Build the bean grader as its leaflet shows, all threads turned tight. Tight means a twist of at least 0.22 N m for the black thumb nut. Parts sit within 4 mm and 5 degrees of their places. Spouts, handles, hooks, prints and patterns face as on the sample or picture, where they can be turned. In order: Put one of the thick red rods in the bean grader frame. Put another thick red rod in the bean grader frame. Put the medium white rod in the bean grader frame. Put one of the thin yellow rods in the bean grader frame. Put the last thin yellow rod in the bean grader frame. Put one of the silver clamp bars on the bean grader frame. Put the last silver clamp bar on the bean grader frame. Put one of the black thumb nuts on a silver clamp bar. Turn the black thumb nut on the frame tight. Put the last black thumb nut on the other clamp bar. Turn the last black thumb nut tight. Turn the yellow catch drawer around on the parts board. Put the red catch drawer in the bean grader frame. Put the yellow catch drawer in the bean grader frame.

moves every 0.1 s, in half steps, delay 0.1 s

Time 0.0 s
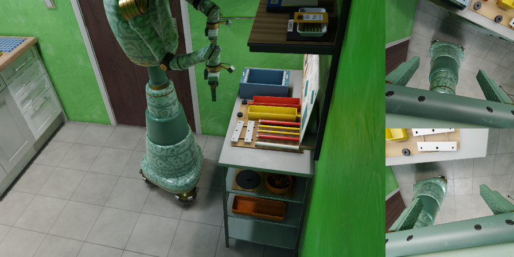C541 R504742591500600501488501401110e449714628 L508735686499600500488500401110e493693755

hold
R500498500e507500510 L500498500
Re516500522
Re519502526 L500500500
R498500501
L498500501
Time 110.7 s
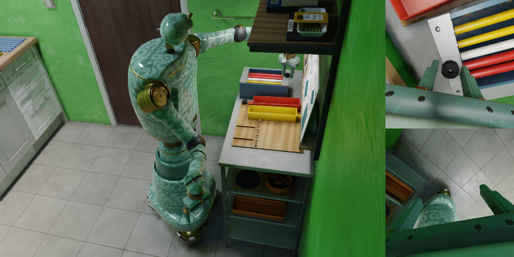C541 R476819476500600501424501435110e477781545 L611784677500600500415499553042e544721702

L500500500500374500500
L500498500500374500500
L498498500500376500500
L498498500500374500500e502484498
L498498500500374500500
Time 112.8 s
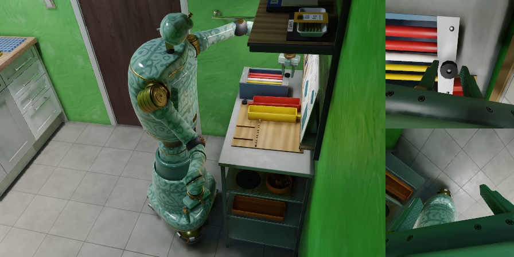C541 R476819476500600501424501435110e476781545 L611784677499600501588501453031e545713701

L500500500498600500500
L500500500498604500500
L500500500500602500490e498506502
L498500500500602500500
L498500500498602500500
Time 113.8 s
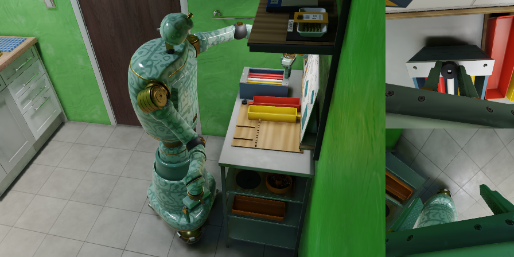C541 R476819475500600501424501435110e477781545 L611784677500600501431500427030e544718702

L500498502500550502500
L500498502500546502500
L500498504500546502500
L500498504500546500500
L500498504500546502500
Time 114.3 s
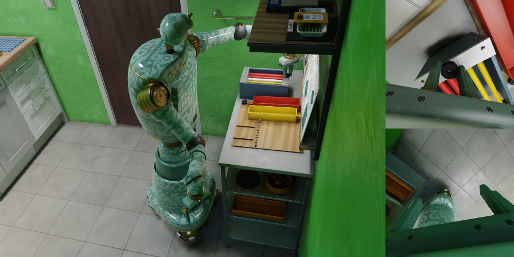C541 R476819476500600501424501435110e477781545 L611784677500600501408500460030e544719702

L500498504500546502500
L500498504500546500500
L500498504500548502500
L500498504500548502500
L502498504500546500500
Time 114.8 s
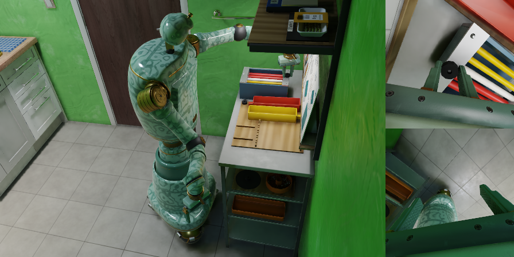C541 R476819475500600501424501435110e477781545 L611784677499600500400499500030e544721702

L500500500500492500500
hold
L500500500
hold
hold
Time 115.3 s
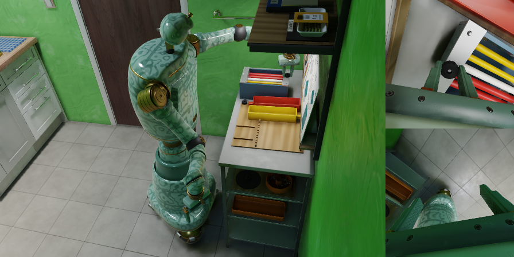C541 R476819476500600501424501435110e477781545 L611784677499600500400499501030e544721702

L500500500500506500500
L500500500500514500500
L500500500500514500500
hold
hold
L500500500500504500516
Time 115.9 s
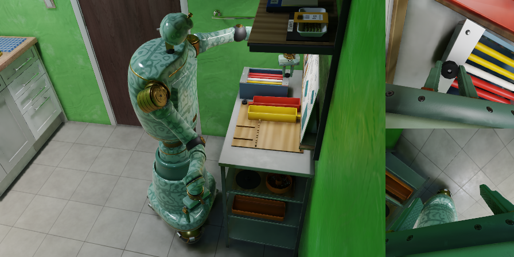C541 R476819476500600501424501435110e477781545 L611784677499600500400499506030e544721702

hold
hold
hold
L498494500
L498478500
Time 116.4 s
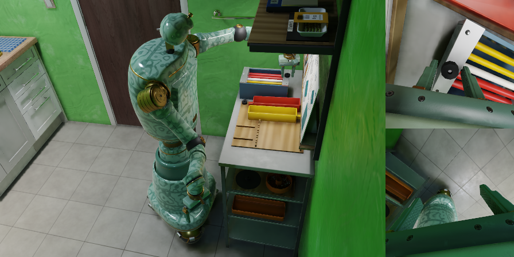C541 R476819476500600501424501435110e477781545 L611784677499600500400499508046e544721702

L500462500
L500458500
L496464498
L484474491
L469484483502496500500
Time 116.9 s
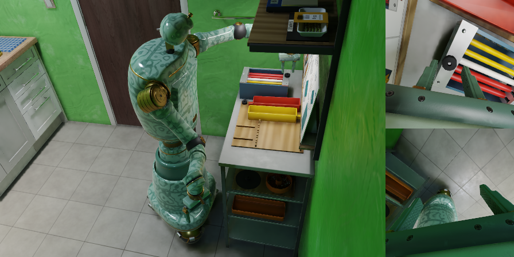C541 R476819476500600501424501435110e477781545 L610775676499600500400499508046e543717704

L442498463506492500500
L416508446508488500500
L399518435508486502500
L391526431508484502500e489494516
L383536437508482502500e491496512
